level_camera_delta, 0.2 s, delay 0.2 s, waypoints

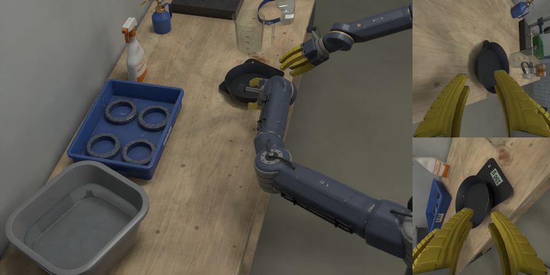R 224 1446 1760, -74 65 15, 67 71 22, 35. L 102 1446 1618, -28 66 70, 10 -70 70, 55. Camera 1554, -3 71 70, 100 5 0

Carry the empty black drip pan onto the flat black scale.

R539465464500499500543 L518464447500500499523
